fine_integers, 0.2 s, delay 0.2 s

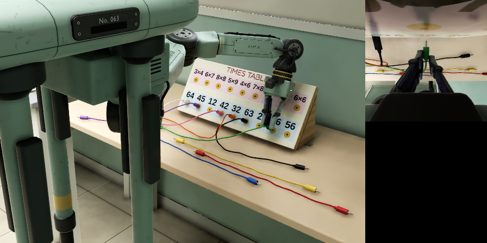R 763 -73 90, -33 0 -94, 0 -100 0, 13. Base. Camera -395 -631 636, 72 57 -40, 63 -77 3
76323,-7323,9001,-30975,63,5230,1273,0,0,0

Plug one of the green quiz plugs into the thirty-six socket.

76540,-7245,8846,-30968,56,5279,0,4,0,-1
